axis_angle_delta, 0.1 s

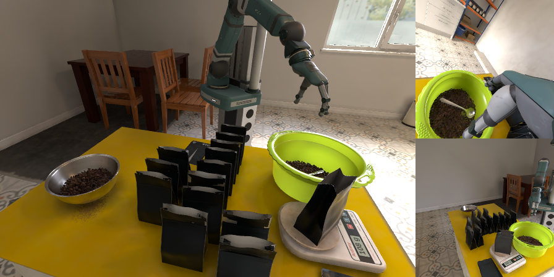R 125 630 267, -4 6 -100, 20 98 5, 96, tips 15 -12 123, 21 106 124, 4 106 126. Camera 728 980 487, -45 -74 -50, -86 51 3

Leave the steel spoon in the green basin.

done
